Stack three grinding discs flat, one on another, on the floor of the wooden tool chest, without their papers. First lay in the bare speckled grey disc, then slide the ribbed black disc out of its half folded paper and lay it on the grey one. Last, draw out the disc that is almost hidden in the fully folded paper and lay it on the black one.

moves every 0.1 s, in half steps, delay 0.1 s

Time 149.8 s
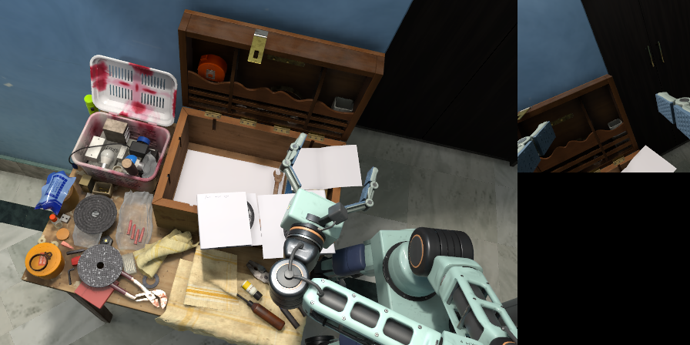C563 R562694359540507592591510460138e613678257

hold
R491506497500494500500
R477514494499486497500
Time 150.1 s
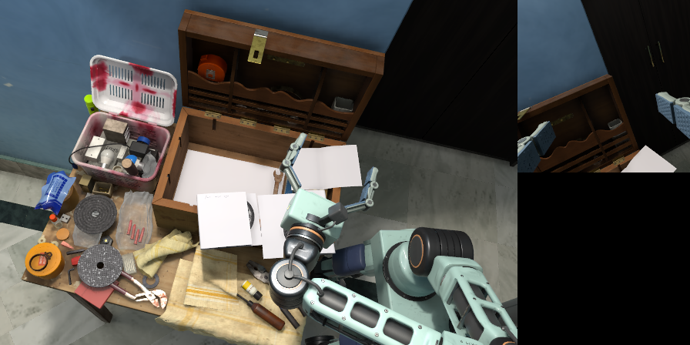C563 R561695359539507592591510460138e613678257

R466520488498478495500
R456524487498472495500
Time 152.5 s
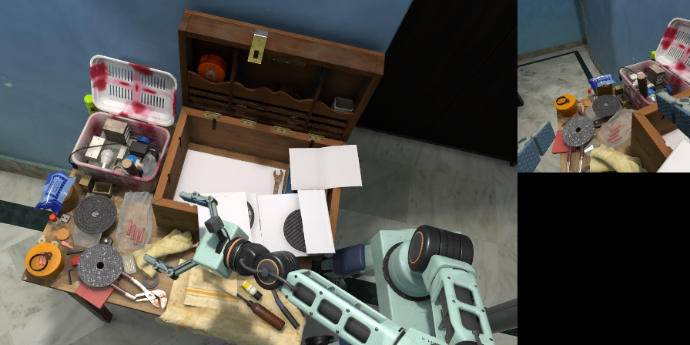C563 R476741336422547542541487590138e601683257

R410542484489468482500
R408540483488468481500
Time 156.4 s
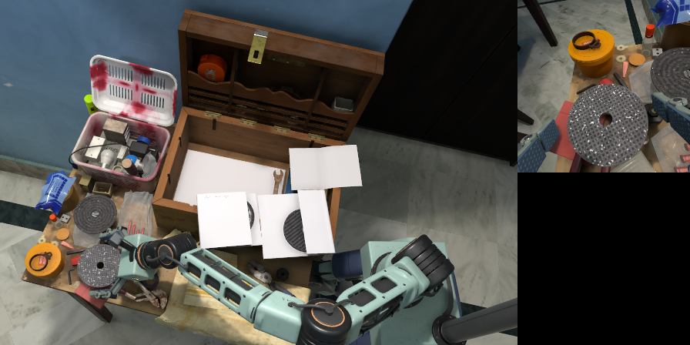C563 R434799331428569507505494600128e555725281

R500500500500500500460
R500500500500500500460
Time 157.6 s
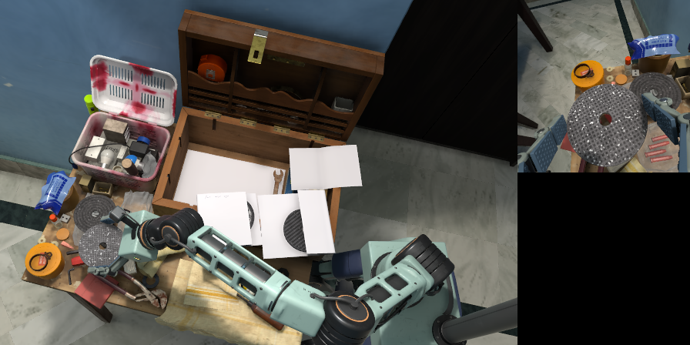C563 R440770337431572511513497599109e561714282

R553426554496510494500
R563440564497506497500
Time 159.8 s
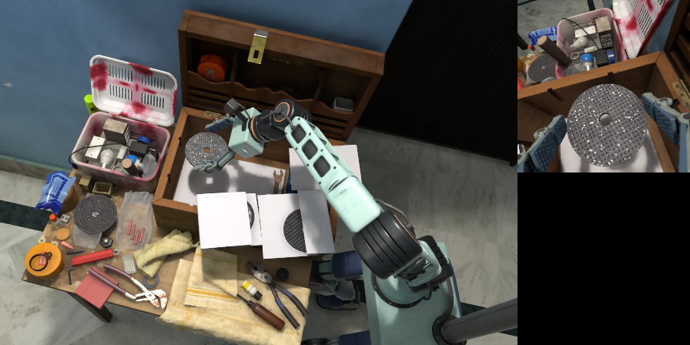C563 R498764398435575513520500598109e576687311

R500564500499502502500
R503576499
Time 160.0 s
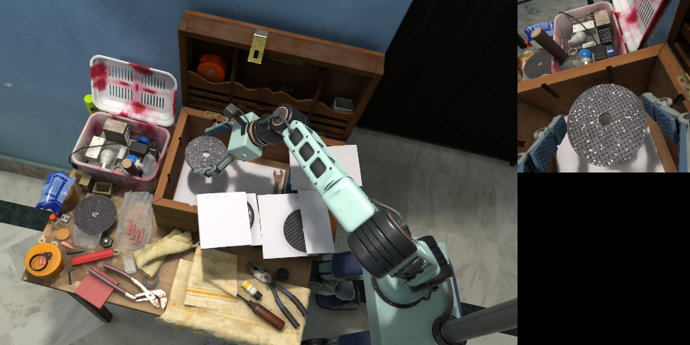C563 R498770398435575513520500598109e574688311

R502590501
R502594501e442550503
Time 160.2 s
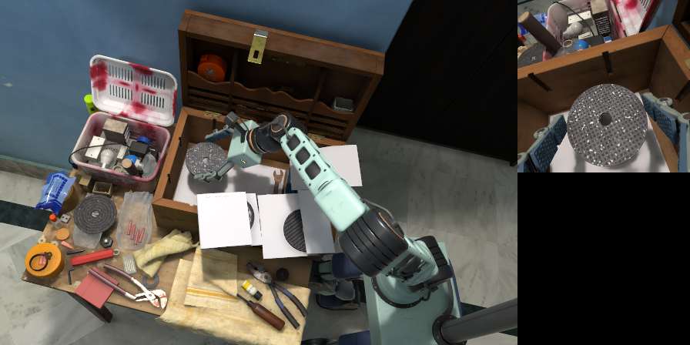C563 R498779398434574514520500598109e571690313

R502586501e428572488
R502572501e431578480
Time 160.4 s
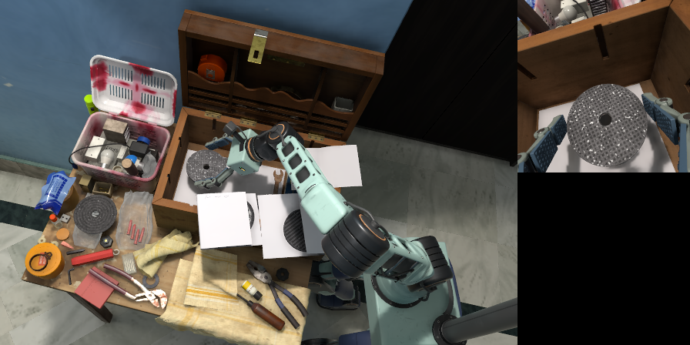C563 R498790398435574513520500598109e565695313

R500552500e449566482
R500538500e466550488
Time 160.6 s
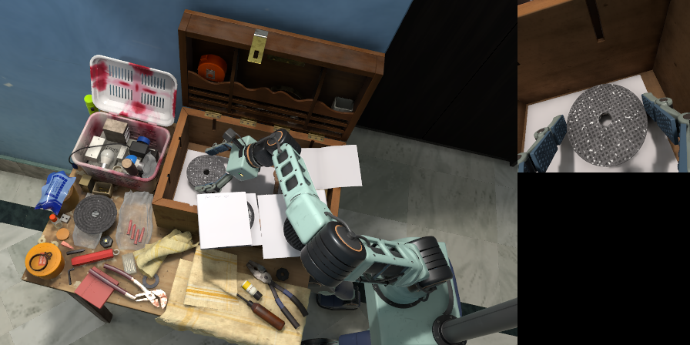C563 R498797398435574513520500598109e557704311

R501526498e477534492
R501518498e483526494
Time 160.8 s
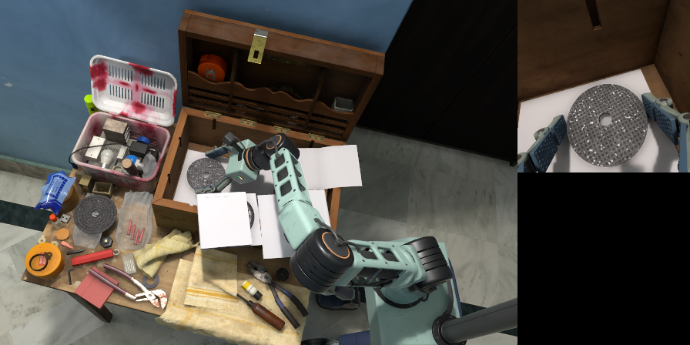C563 R498801398435574513520500598109e553710310

R500510500
hold
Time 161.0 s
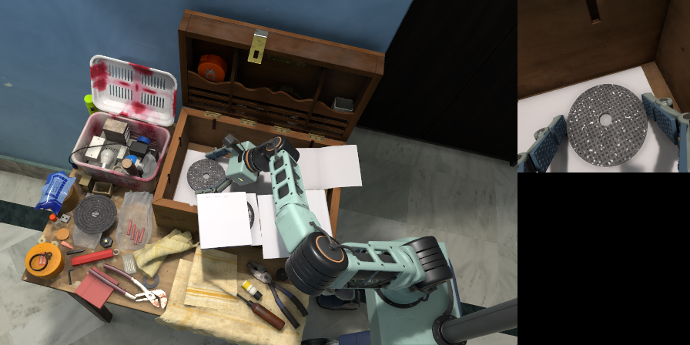C563 R498802398434574514520499598109e551713309

hold
R500504500497500501514
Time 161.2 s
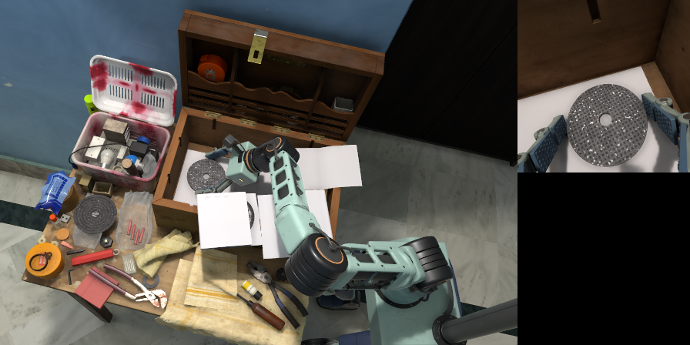C563 R498802398434574514520499598109e551713309

R500502500
hold
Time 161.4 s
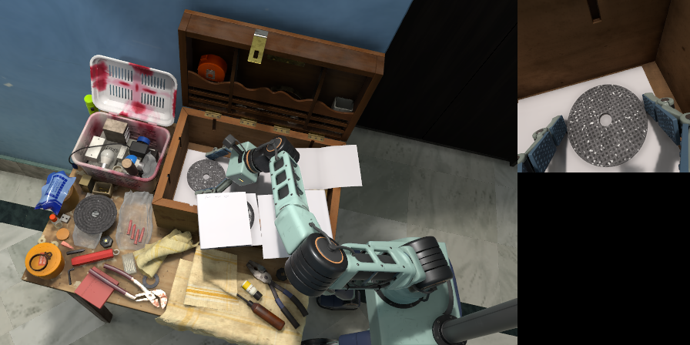C563 R498802398434574514520500598116e551713309

R500494500
R500478500
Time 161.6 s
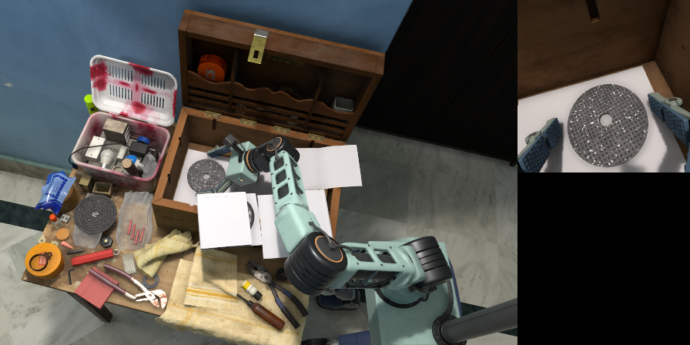C563 R498802398434574514520500598123e551713309

R502456501
R504432499
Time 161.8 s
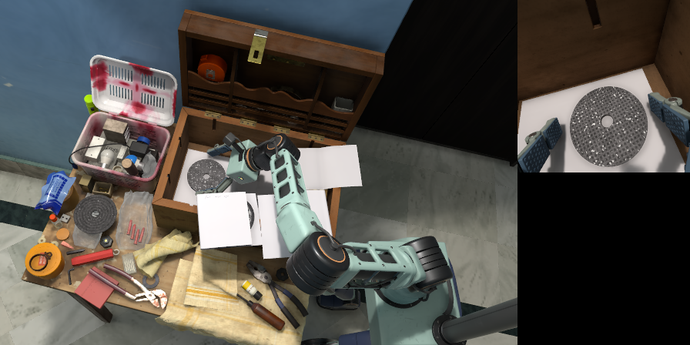C563 R498799398434574513520500598123e552712309

R504414499
R506404500
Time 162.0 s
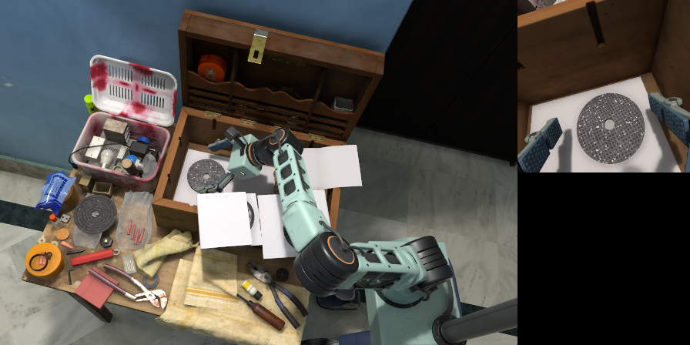C563 R499791398434574513520500598123e555708308

R506400500
R506398500
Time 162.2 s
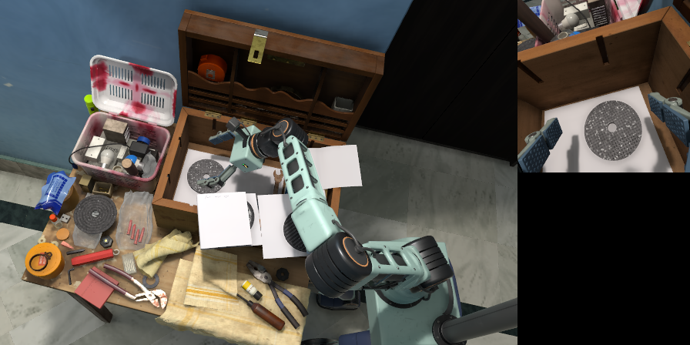C563 R500780398434574514520500598123e559703306

R509398499
R518402489501498498500e534472482
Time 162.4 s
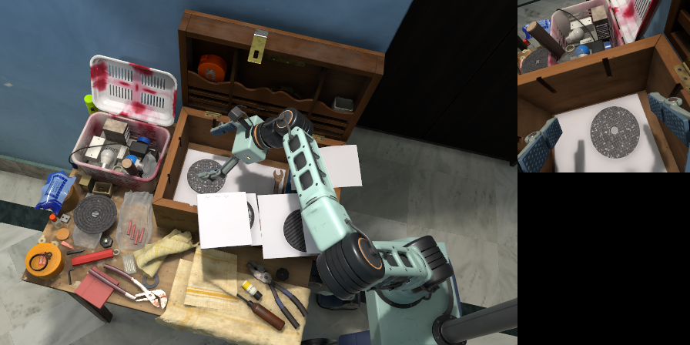C563 R501768398434574514520500598123e563699305

R527414476499496496497e536476474
R545438454498494493497e542476464
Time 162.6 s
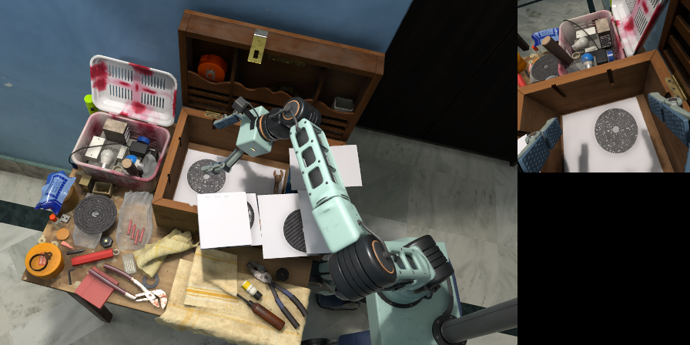C563 R503758397435575513520500598123e567696303

R563468439499490491500e543482454
R571488429499488491500e543488447
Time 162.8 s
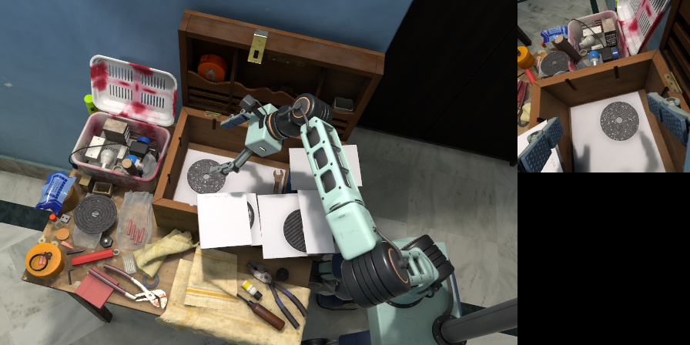C563 R509752391437577512517500598120e572693299

R574502426498488489500e538496443
R573506423498486489500e534504444
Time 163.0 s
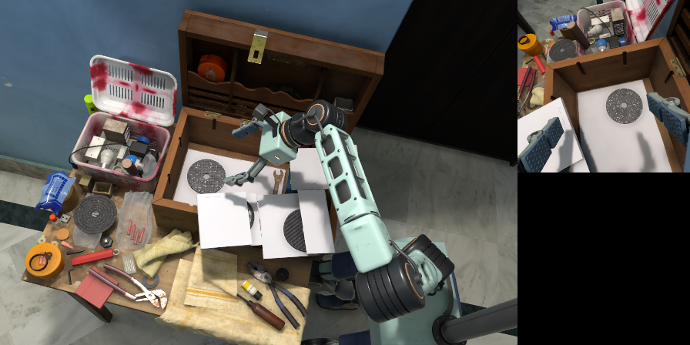C563 R517751383439579509513499599120e577692293

R573508423498486489497e532510443
R575508424496488486500e530514443
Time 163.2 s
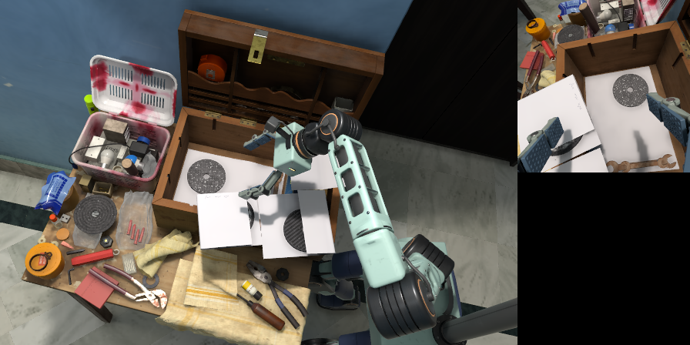C563 R525751375442581506509499600119e581692286

R572506425496488486500e530516445
R572506425498486487500e530520445
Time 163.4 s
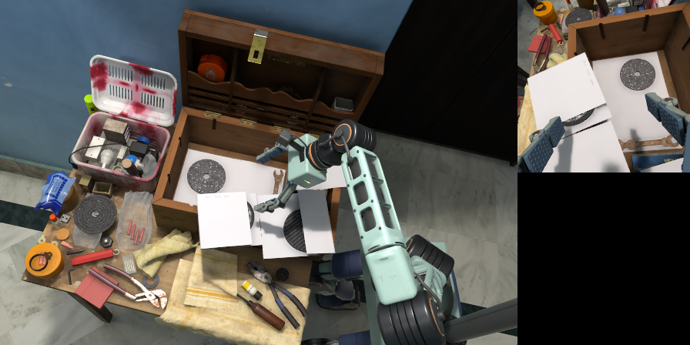C563 R533752367445584503505500600117e585694280

R572508425498486489500e529524446
R566510430498488489500e528526450
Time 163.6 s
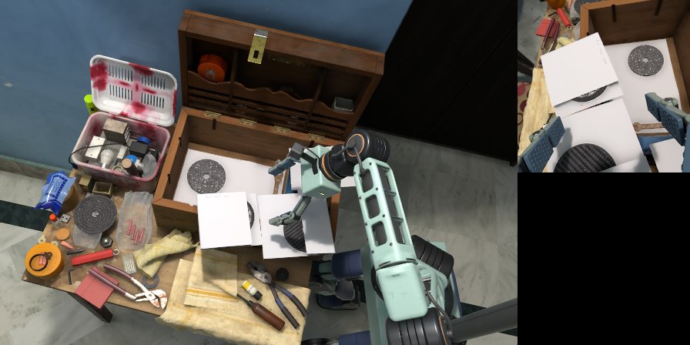C563 R541752359449586501500499600117e588696273

R558510442497490490500e523524457
R542510457498494493500
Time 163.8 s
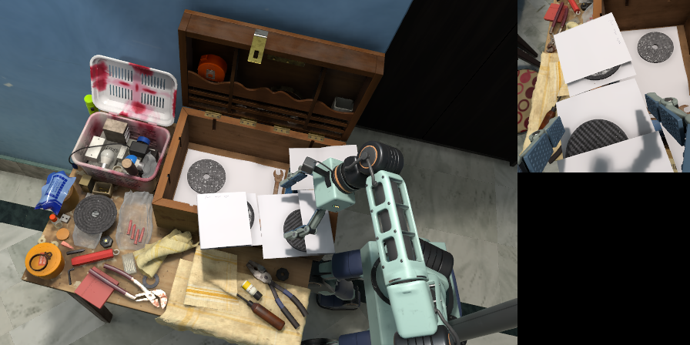C563 R548753352451587498496500600117e591699267

R529508472498496493500
R514506484
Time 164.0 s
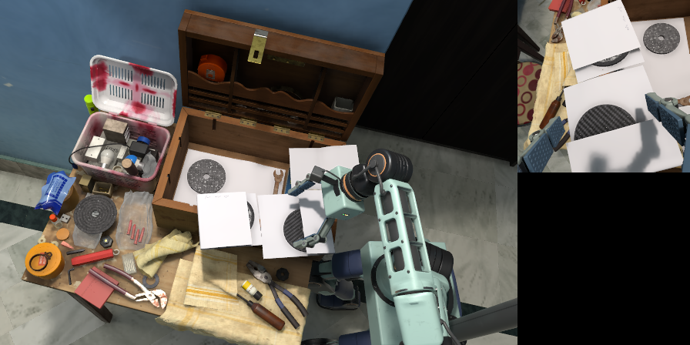C563 R553754348453588497495500600117e594702263

hold
hold
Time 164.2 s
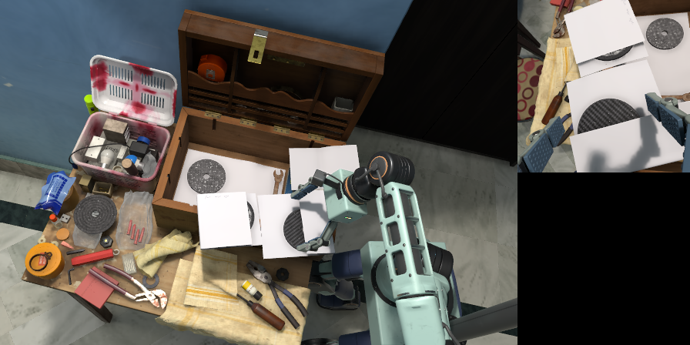C563 R554754346454589497494501600117e595703262

hold
R500516500500498500500
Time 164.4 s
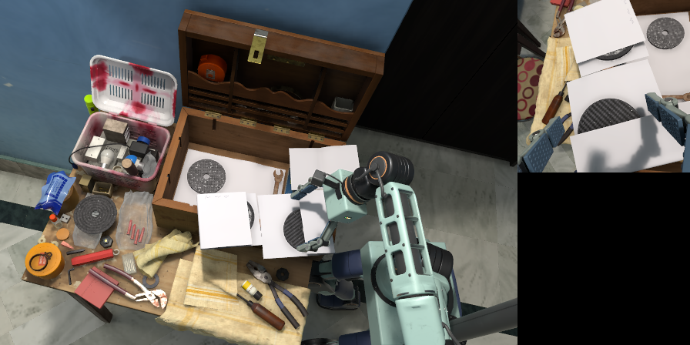C563 R554754346455589496494501600117e595703262

R501532498e495506496
R501540496502498501500e494510494
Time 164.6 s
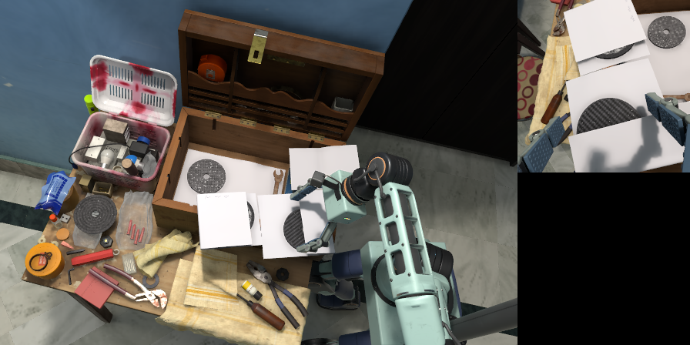C563 R554757346455589496493501600117e595702262

R503540497e496510492
R504532499
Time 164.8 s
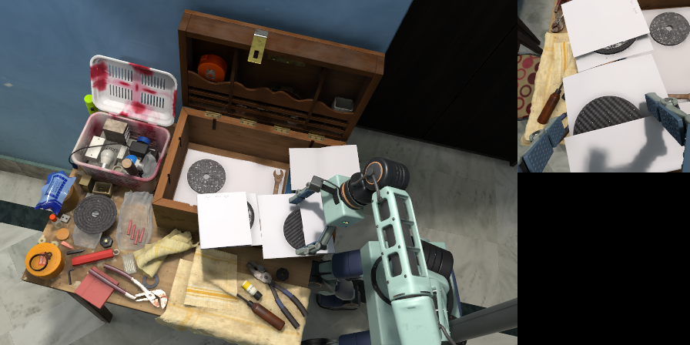C563 R554761346454589496492500600117e594703261

R504522499
R504512501
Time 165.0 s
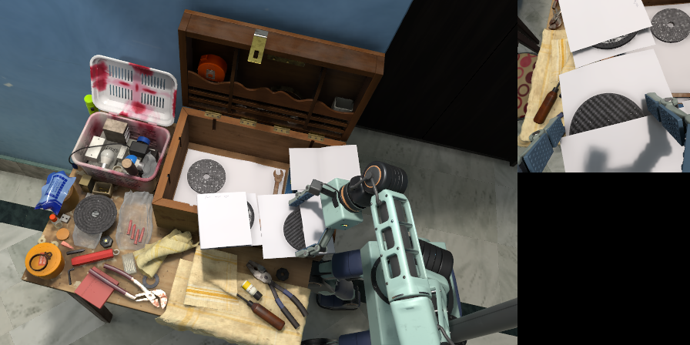C563 R554764346454589496493500600117e594704261

R502504501501500498497
hold
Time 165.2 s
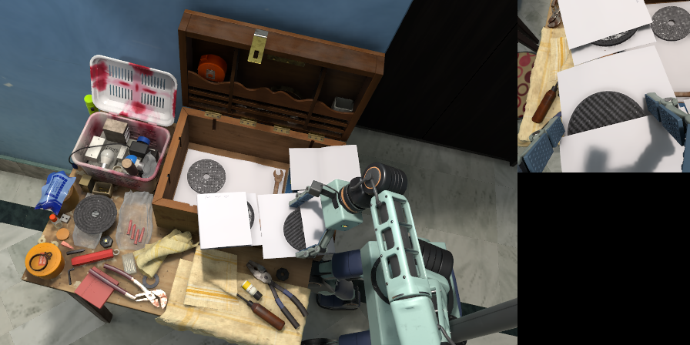C563 R555765346454589496492500600117e594704261

R500498500500500500490
R500498500500500500490
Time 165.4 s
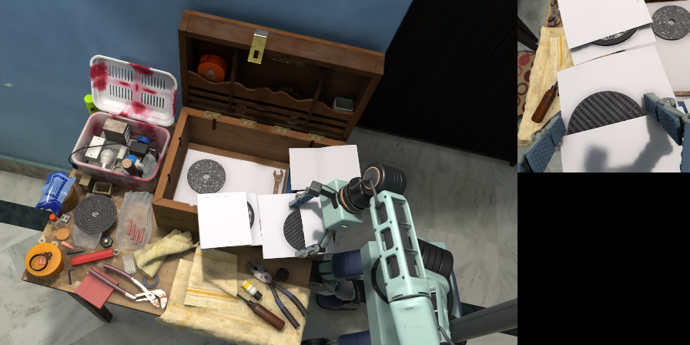C563 R555765346455589497493500600113e594704261

R500500500500500500490
R500500500500500500490
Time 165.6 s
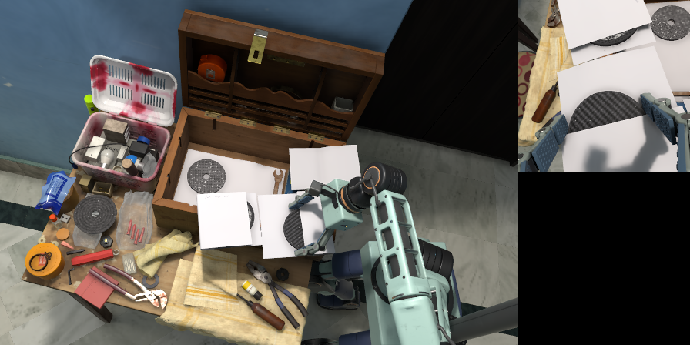C563 R555765346455589497493500600106e594704261

R500500500500500500490
R500500500500500500490
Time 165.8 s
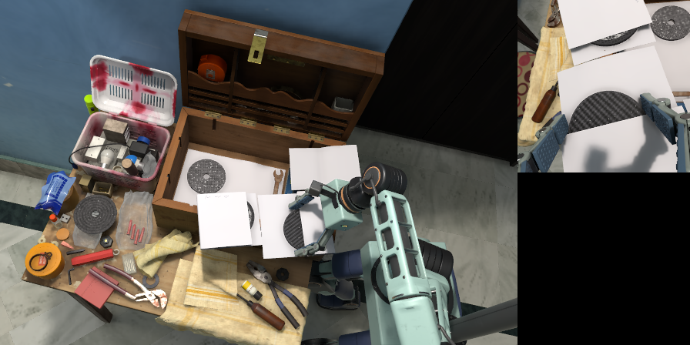C563 R555765346455589497493500600106e594704261

R498500499
R484498499e494504500
R467494497e491504501
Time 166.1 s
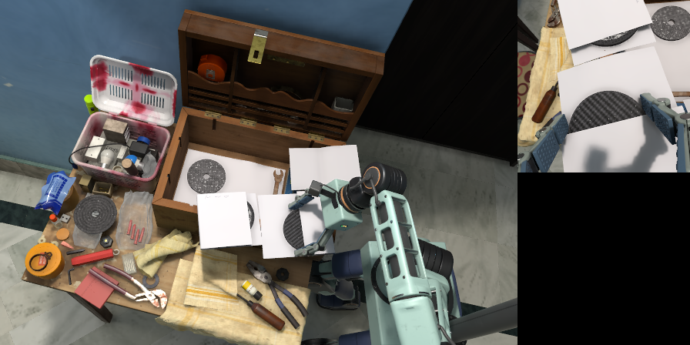C563 R554765346455589496493500600106e594704261

R454490497e491504501
R451486496e490504503
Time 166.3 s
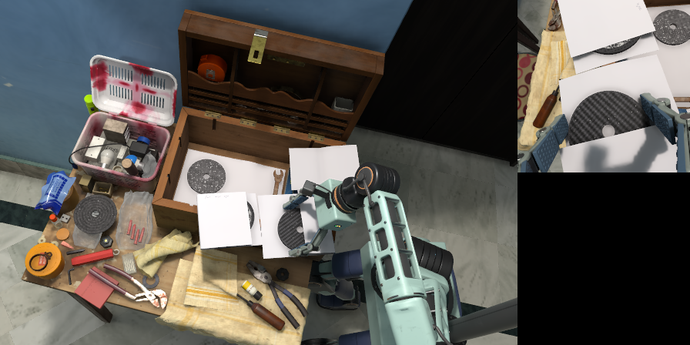C563 R550764346455589496493500600106e593704261

R446480496e490502505
R448470497e491498508
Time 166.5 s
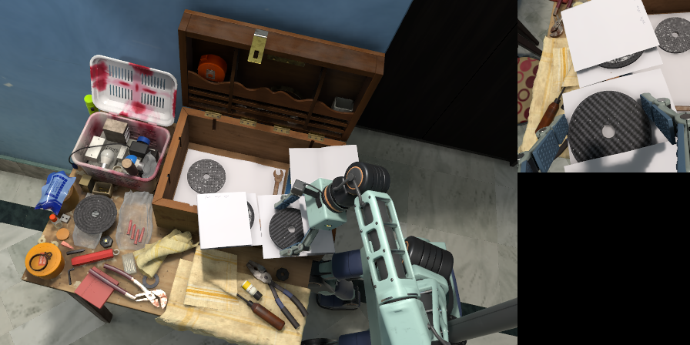C563 R544763345455589496492500600106e592705261

R458456498e495494509
R469444498e499490510
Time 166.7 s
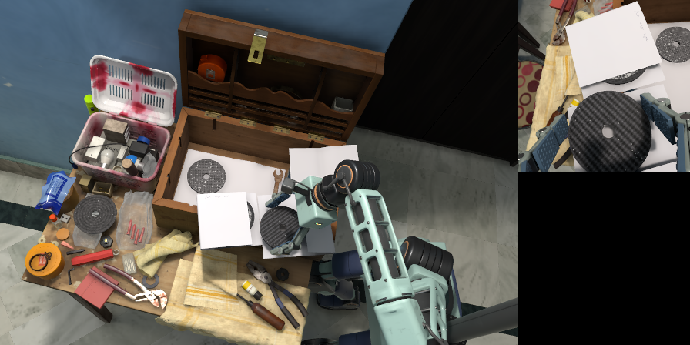C563 R539759345455589496492500600106e591705262

R482452498e501490509
R489468501e500492506
